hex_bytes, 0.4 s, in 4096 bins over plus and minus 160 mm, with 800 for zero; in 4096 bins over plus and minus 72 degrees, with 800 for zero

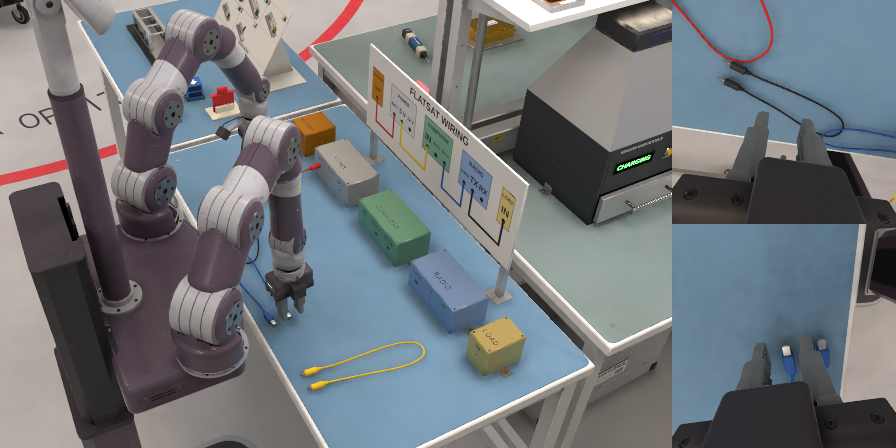R -85 1309 1167, 0 100 1, -84 1 -55, 31. L -184 1181 1528, -2 100 -3, 47 -1 -88, 31. Base. Camera 1349, 1 67 74, 100 -1 0

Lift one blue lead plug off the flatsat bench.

80A81292D800800800AA4800800800800800800AA4800800800
